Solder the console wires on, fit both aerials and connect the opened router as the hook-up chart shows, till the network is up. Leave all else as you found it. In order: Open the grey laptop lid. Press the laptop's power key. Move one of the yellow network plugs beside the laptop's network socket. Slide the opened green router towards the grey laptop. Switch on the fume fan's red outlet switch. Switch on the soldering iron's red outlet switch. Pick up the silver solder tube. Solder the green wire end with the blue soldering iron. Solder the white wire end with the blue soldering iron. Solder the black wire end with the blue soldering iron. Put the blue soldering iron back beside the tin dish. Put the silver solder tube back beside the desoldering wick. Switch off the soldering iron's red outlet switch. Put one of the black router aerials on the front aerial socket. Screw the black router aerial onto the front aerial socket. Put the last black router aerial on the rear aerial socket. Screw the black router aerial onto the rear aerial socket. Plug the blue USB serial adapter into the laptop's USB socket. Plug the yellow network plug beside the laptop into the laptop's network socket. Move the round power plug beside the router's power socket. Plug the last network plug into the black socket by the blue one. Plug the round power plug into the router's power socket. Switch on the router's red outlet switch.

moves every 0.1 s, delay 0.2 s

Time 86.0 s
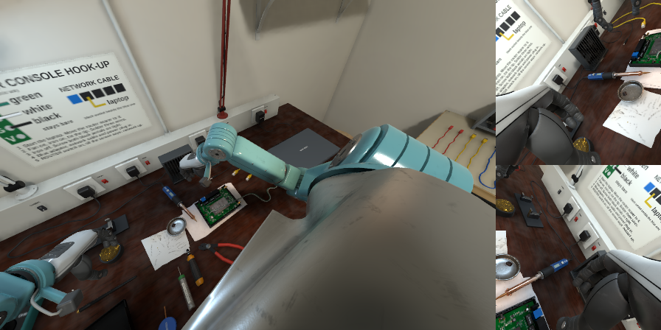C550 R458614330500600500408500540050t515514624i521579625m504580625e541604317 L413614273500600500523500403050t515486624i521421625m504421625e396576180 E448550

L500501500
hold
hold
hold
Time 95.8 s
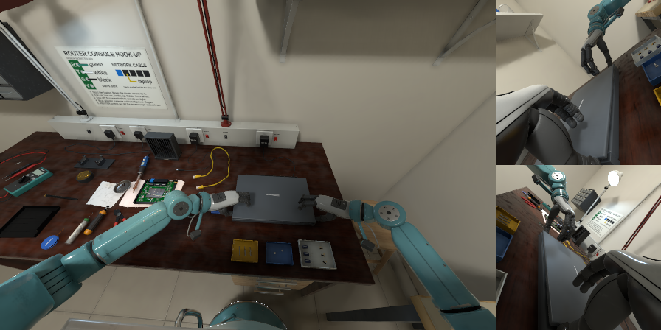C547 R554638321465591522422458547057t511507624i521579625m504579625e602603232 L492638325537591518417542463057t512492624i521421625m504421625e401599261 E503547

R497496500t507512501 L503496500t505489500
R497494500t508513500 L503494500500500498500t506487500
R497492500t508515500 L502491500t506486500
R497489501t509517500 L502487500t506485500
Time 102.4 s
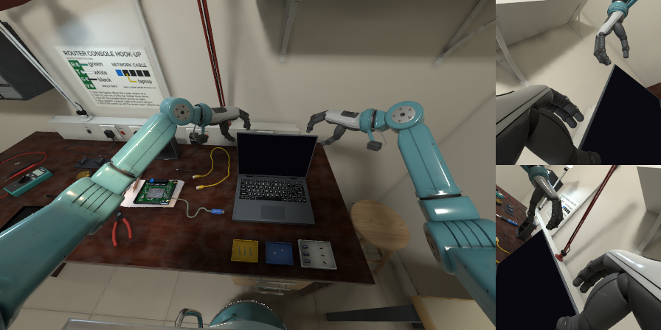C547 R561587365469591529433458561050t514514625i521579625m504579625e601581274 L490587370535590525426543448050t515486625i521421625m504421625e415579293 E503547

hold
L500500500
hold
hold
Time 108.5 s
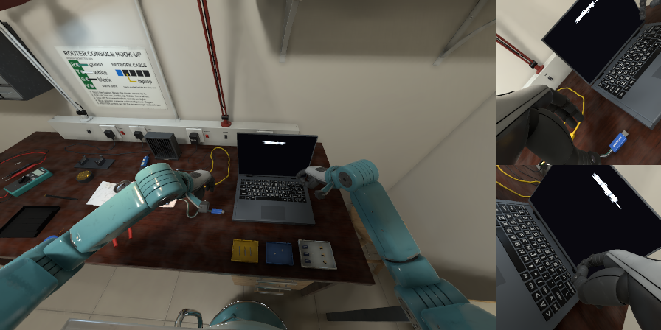C547 R555628339500600500474500597000t533578594i529610621m505540564e587605254 L465616324500600500477500403050t515486625i521421625m504421625e399595268 E503547

B502534500
B502543500
B502550500
B503556499
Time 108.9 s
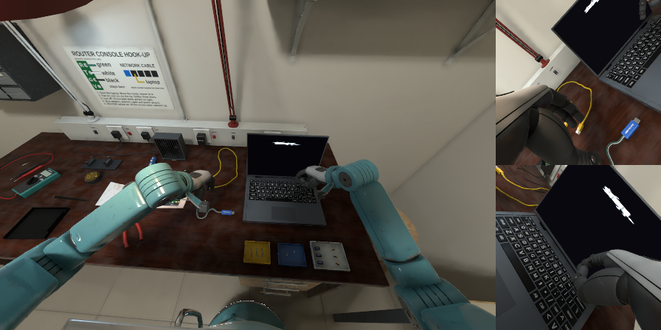C548 R551628340500600500474500597000t533578594i529610621m505540564e583605254 L461616324500600500477500403050t515486625i521421625m504421625e395594268 E503547

B503561499
B503564500
B503565500
B503565500
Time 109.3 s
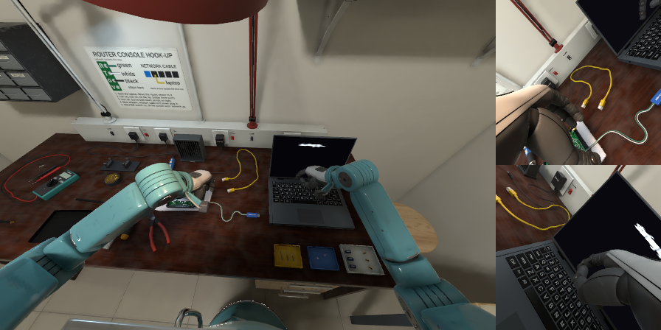C548 R550623340500600500474500597000t533578594i529610621m505540564e582600255 L460611324500600500478500403050t515486625i521421625m504421625e394590268 E503547

B503564499
B503562499
B503558500
B503551500
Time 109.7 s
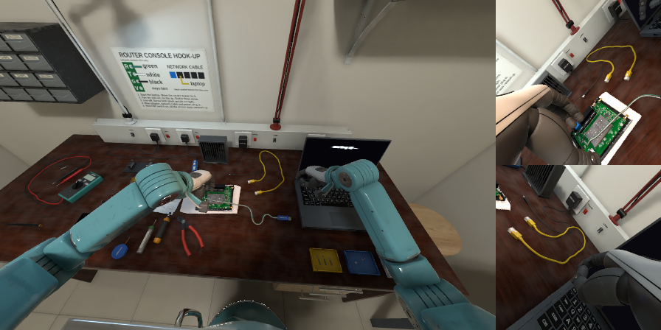C547 R552628342500600500474500597000t533578594i529610621m505540564e584605256 L462616327500600500477500403050t515486625i521421625m504421625e396595270 E503547

B502544500
B502536500
B501527500
B501518500
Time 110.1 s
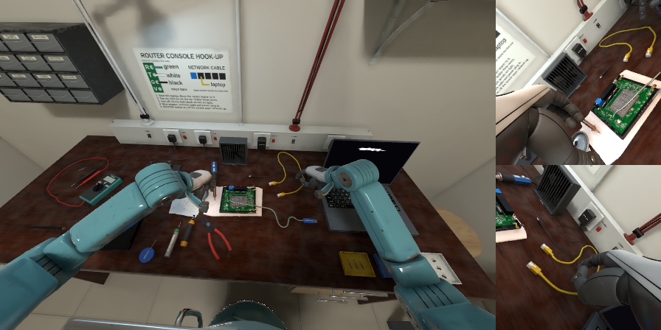C547 R553625339500600500474500597000t533578594i529610621m505540564e585602254 L463613323500600500478500403050t515486625i521421625m504421625e397592266 E503547

B500509500
B503508500
B509517500
B515528500
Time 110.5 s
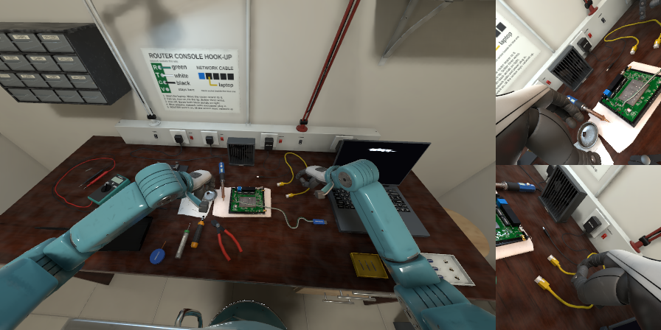C547 R559626336500600500475500597000t533578594i529610621m505540564e590602250 L469613320500600500477500403050t515486625i521421625m504421625e402592265 E503547

B515531500
B511523500
hold
hold
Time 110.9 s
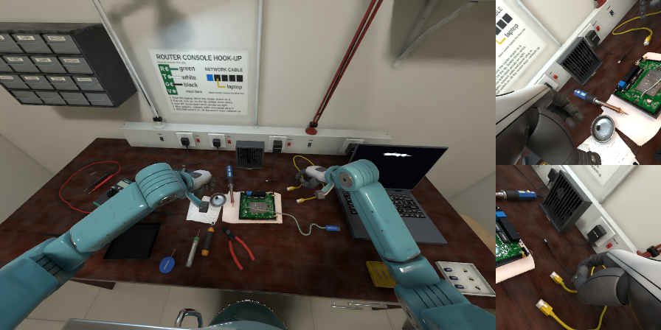C547 R551625341501600500475501597000t533578594i529610621m505540564e583602255 L461613326500600500477500403050t515486625i521421625m504421625e395592269 E503547

hold
hold
hold
hold
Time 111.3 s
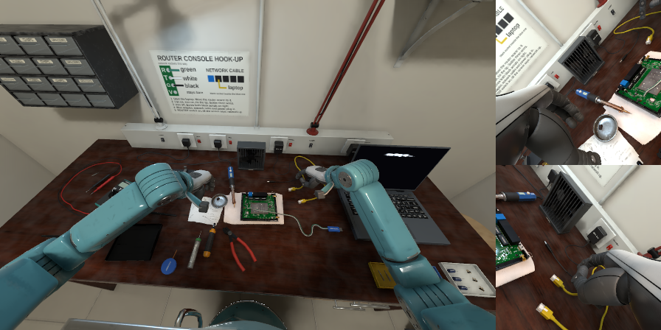C546 R553625340500600500475500597000t533578594i529610621m505540564e584602254 L463613325500600500477500403050t515486625i521421625m504421625e397592269 E503547

hold
Rt500496505i499500500
Rt497476522i494499501m501500502
Rt492447532i490497502m501501505
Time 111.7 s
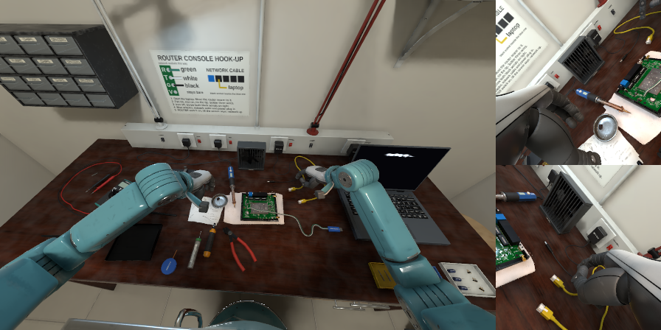C547 R553625340500600500475500597000t533577595i529610621m505540564e585602254 L463613325500600500477500403050t515486625i521421625m504421625e397592269 E503547

Rt488424525i491496502m501501507
Rt485432510i492496502
Rt488455498m500502505
Rm500502504
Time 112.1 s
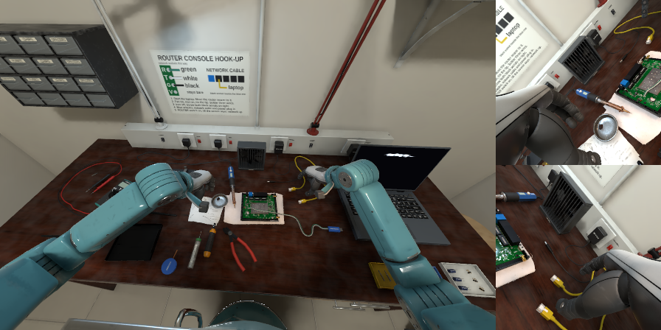C547 R553625340500600500475500597050t522509627i518607623m506541571e585602254 L463613325500600500477500403050t515486625i521421625m504421625e397592269 E503547

Rm500502503
hold
hold
R500508500t500502501i499492502
R500517500t500508501i499486501
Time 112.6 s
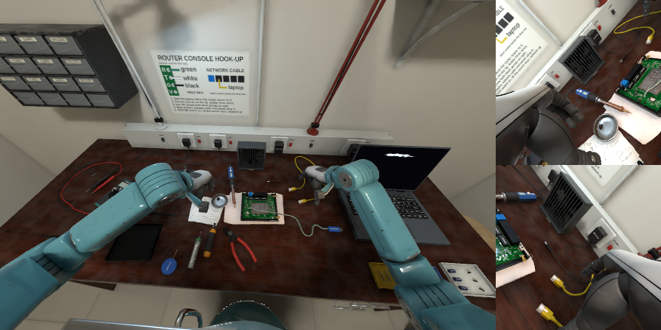C547 R553625340500600500475500597071t515488623i516605624m506543574e585602254 L463613325500600500477500403050t515486625i521421625m504421625e397592269 E503547

R500525500t500511501i499484498
R501528500t500513501i500488494
R503524500501501500500i500489486
R504517499i501489485
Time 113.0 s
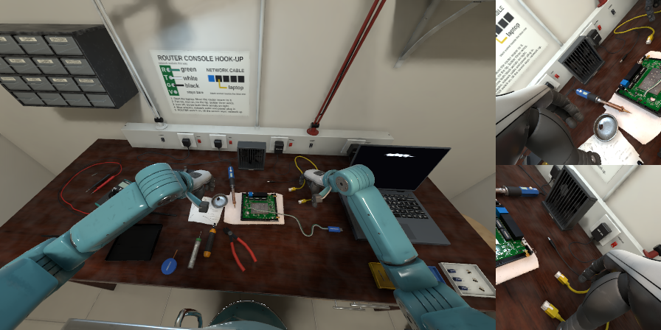C547 R553633340500600500475501597056t515496624i515589624m506543574e584603251 L463613325500600500477500403050t515486625i521421625m504421625e397592269 E503547

R503508499t500501497i501490488
Rt501504494i502490495
Rt500509487i501491499
Rt501511483i501495500
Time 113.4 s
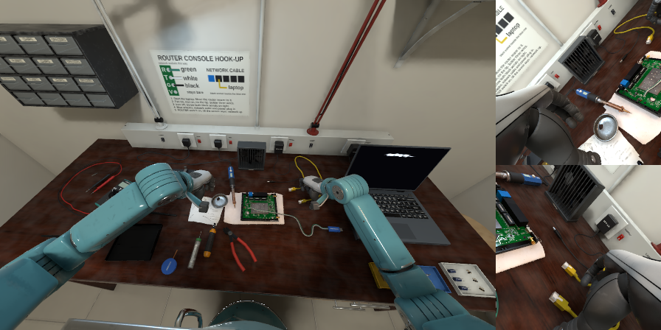C547 R554639340500600500475500597040t515504624i516576608m506543574e584604249 L463613325500600500477500403050t515486625i521421625m504421625e397592269 E503547

Rt500510486i500496500
Rt501509493
Rt501510498i500498500
Rt500504499i500498499
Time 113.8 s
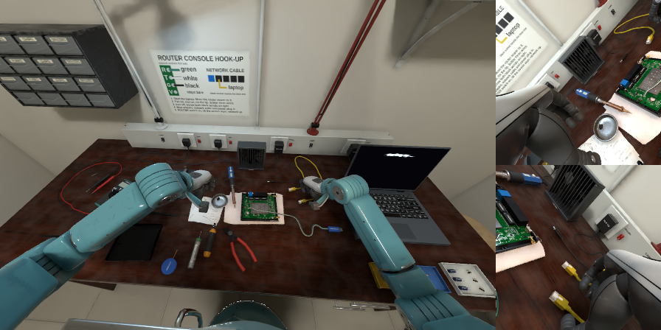C547 R554639340500600500475500597024t516517607i517568608m506543574e584604249 L463613325500600500477500403050t515486625i521421625m504421625e397592269 E503547

Rt500507498i501491497m500500498
Rt500499500i500499500m500501500
Rt501503500m500500501
Ri500501500m500500501
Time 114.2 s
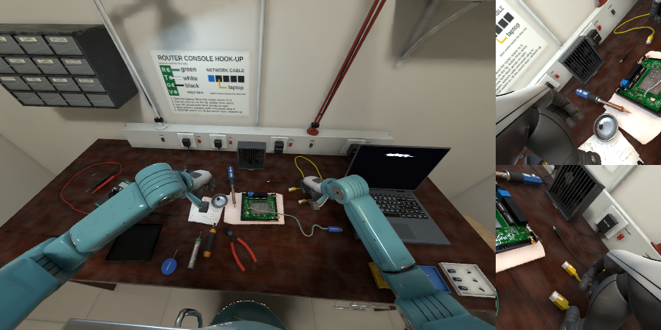C547 R554639340500600500475500597013t516525606i518563606m506543574e584604249 L463613325500600500477500403050t515486625i521421625m504421625e397592269 E503547

Rt501510497i502492496m500500497
Rt500501500i500501500m500500499
R500503500
R500510500m500500502
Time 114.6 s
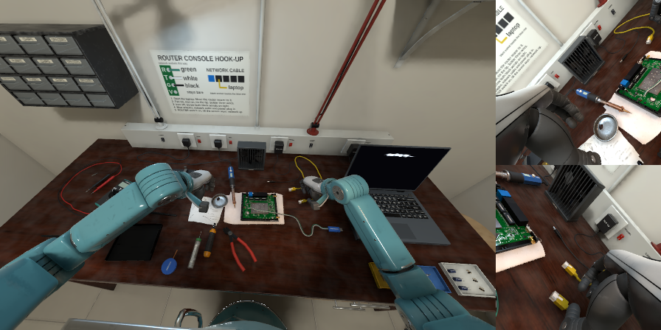C547 R554639340500600500475500597007t518530605i519561605m506544573e584604249 L463613325500600500477500403050t515486625i521421625m504421625e397592269 E503547

R500516499499500500500i499503501
R499517499
R499515500
R500511500
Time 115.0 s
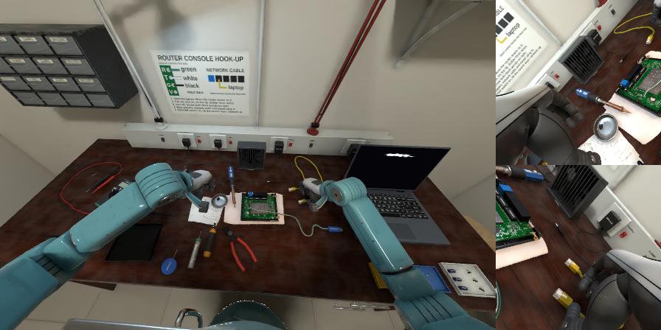C547 R555644340500600499476501597012t517527606i517566607m506544574e583605249 L463613325500600500477500403050t515486625i521421625m504421625e397592269 E503547

R500507500
hold
R500501500
hold
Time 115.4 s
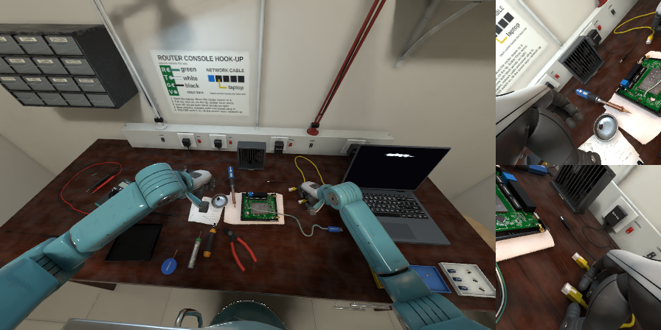C547 R554648340500600500475500597013t517527606i517567607m506544574e582605248 L463613325500600500477500403050t515486625i521421625m504421625e397592269 E503547

hold
Rt500505500i500496500
hold
Ri500496500
Ri500496500
Rt500501500i500496500
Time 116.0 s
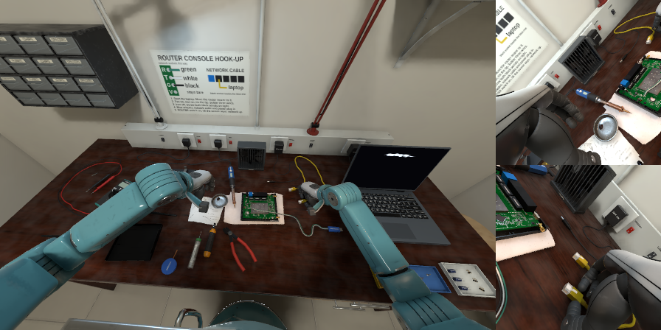C547 R554648340500600500476500597007t517531606i518563607m506544574e582605248 L463613325500600500477500403050t515486625i521421625m504421625e397592269 E503547

Rt500501500i500496500
Rt500502500i500496500
Rt500503500i500496500
Rt501500500i500499500
Rt501503498i501497498m500500498
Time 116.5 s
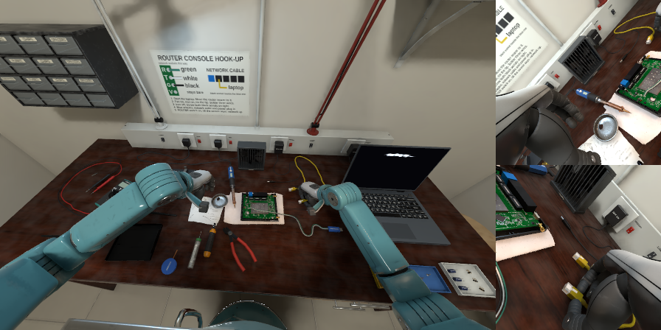C547 R554648340500600500476500597003t517533606i518559608m506544574e582605248 L463613325500600500477500403050t515486625i521421625m504421625e397592269 E503547

Rt501506496i501494496m500500497
Rt500508496i501493496m500500497
R500498500i501492497m500500497
R500494500t501508497m500500497
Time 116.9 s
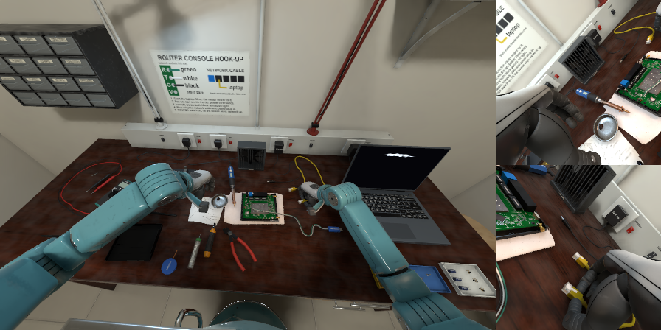C547 R554648340500600500476501597002t518534606i518558607m506544572e582605248 L463613325500600500477500403050t515486625i521421625m504421625e397592269 E503547

R502489500m500500497
R504484499500497501500m500500497
R511485497500490501500
R523491494500479500500m500500497
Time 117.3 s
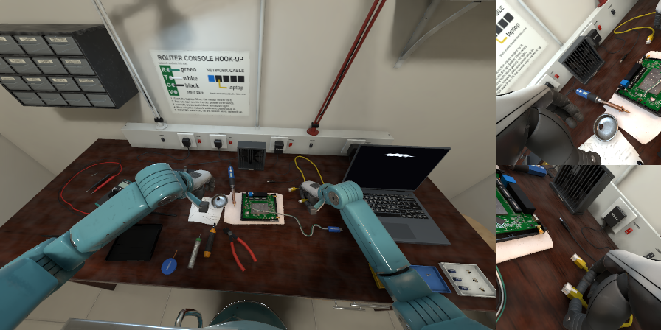C547 R555645339500600500475500597002t518534606i518558608m507544569e584604248 L463613325500600500477500403050t515486625i521421625m504421625e397592269 E503547

R532497491500471500500
R536499490500468500500i502492495m500500497
R535498491500469501500
R534498491500470501500
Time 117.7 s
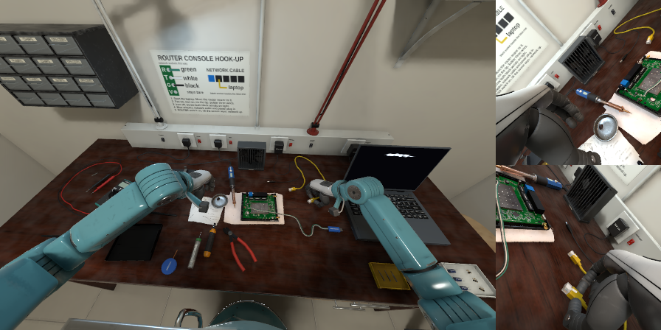C547 R565642336500600499446501584002t518534606i518558608m507544565e598597249 L463613325500600500477500403050t515486625i521421625m504421625e397592269 E503547

R529503492500474501500m500501498
R518511495500484500500
R507515498500493500500
R501514499
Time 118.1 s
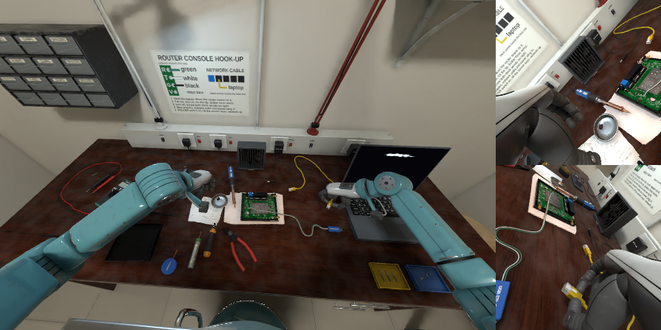C547 R578642333499600500417500556002t518534606i519558608m507544563e604591252 L463613325500600500477500403050t515486625i521421625m504421625e397592269 E503547

R500509500
R500504500499500499500
hold
R500500500500500500500
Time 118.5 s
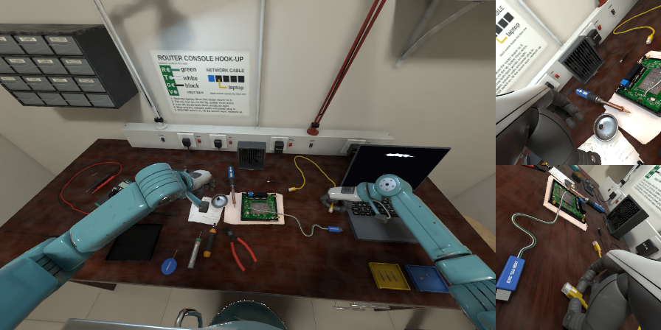C547 R579647332500600500416500554002t518534606i519558608m507545562e603591252 L463613325500600500477500403050t515486625i521421625m504421625e397592269 E503547

hold
hold
hold
Rt500507497i500494497
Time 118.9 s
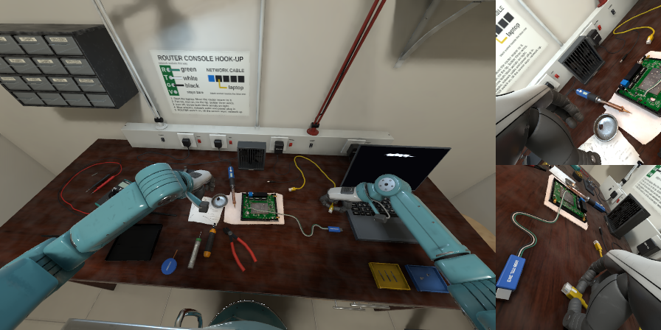C547 R579647332500600500415500553002t518534606i519558608m507545562e603591252 L463613325500600500477500403050t515486625i521421625m504421625e397592269 E503547

Rt500503499i500497499
Rt500499500i500501500
hold
Rt500498500i500502499
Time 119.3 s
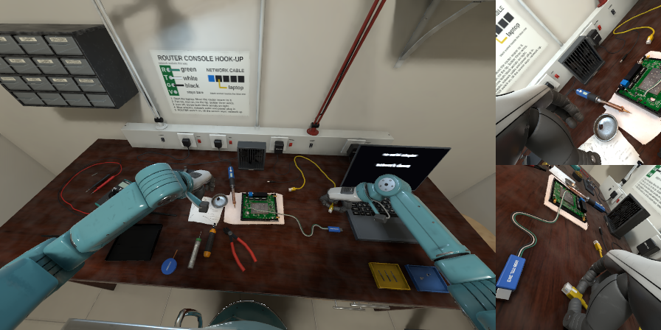C547 R579647332500600500415500553002t518534606i518558608m507545562e603591252 L463613325500600500477500403050t515486625i521421625m504421625e397592269 E503547

Rt500497500i500502500
Rt500494500i500506500m500500501
Rt499494501i499507500m500499505
Rt500497500m500500507
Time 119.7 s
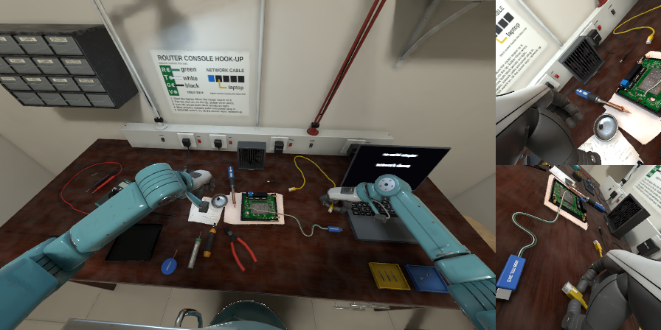C547 R579647332500600500415500553006t518531606i519560608m507545562e603591252 L463613325500600500477500403050t515486625i521421625m504421625e397592269 E503547

Rm500500506
R500499500m500500506
R500492500t500501500m500499505
R499483500
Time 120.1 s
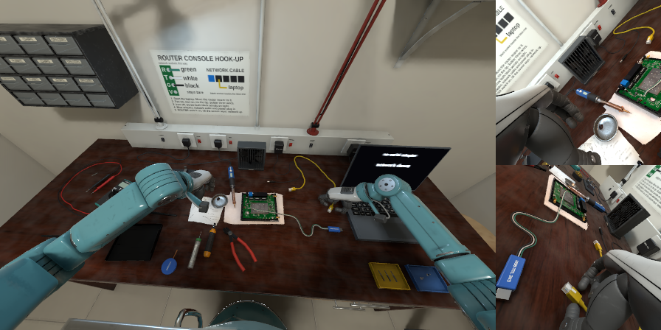C547 R579647332500600500415500553014t518527607i518567608m507544569e603591252 L463613325500600500477500403050t515486625i521421625m504421625e397592269 E503547

R494476500500502500500m500500502
R486475500500506500500
R472481500501512501500e496508492
R460488500501517501500e488515490
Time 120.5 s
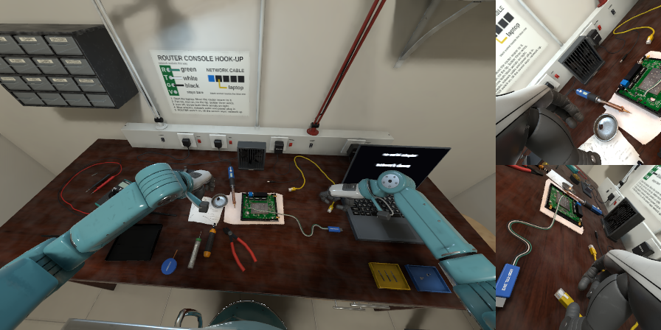C547 R577639333500600500417500555012t518528607i518567608m507544574e605590251 L463613325500600500477500403050t515486625i521421625m504421625e397592269 E503547

R452493500501520501500
R450493500502522501500
R449493500502522501500
R448493500501522501500
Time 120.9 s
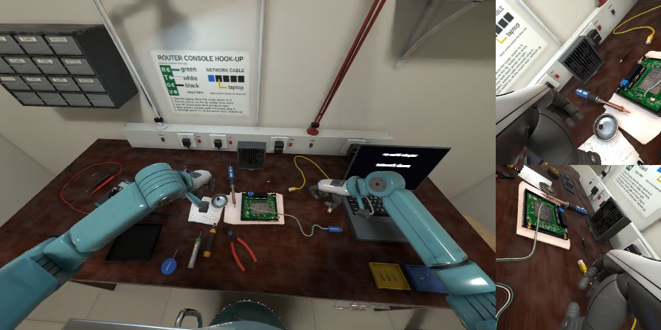C547 R560634333499600501433499574013t518528607i518567608m507544574e598597248 L463613325500600500477500403050t515486625i521421625m504421625e397592269 E503547

R448493500501522501500
R449492500502522500500
R449492500502522500500
R450492501502522501500e453508510
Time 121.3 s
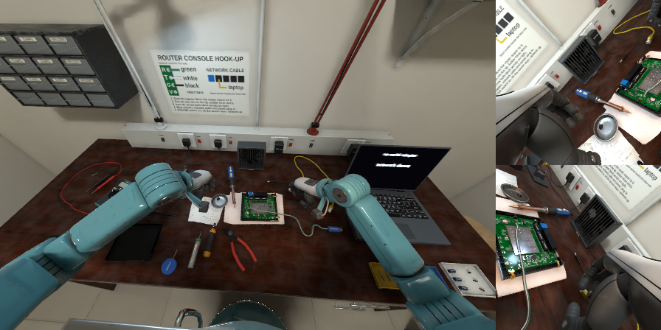C547 R538631333499600504460496592013t518528607i518567608m507544574e581605250 L463613325500600500477500403050t515486625i521421625m504421625e397592269 E503547

R453493501502521500500e465501516
R458494501501518500500e473496520
R467495500501514500500e481495518
R477496500501510500500e488494515
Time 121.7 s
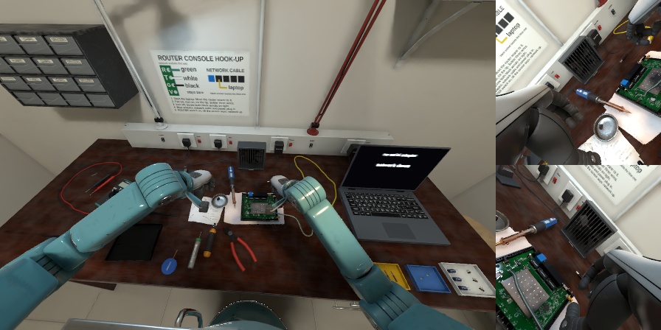C547 R518628333500600506490494599013t518528607i518567608m507544574e564607256 L463613325500600500477500403050t515486625i521421625m504421625e397592269 E503547

R489498500e495496509
R497499500500502501500e499499503
hold
R500500500500500500500
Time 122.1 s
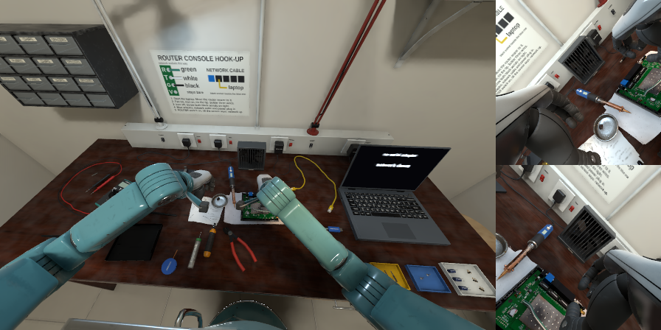C547 R509627333501600507502493600013t518528607i518567608m507544574e561605260 L463613325500600500477500403050t515486625i521421625m504421625e397592269 E503547

hold
Rt500499501i499502501m500500501
Rt500490509i498514506m499503511
Rt500469515i499537508m498523533
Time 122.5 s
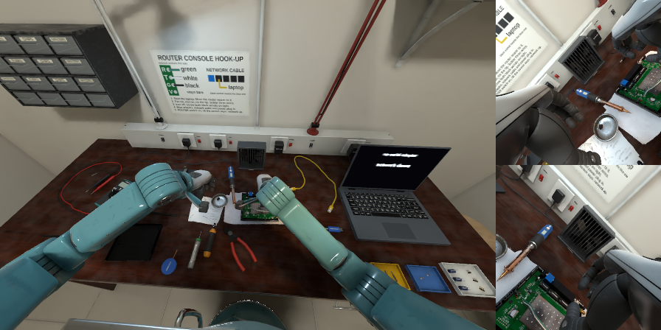C547 R509627333500600507503493600013t518527607i518567608m507544574e561605260 L463613325500600500477500403050t515486625i521421625m504421625e397592269 E503547

Rt498449507i502550502m497561539
Rt495447492i505547493m499575524
Rm500567502
Rt499483489i503513494
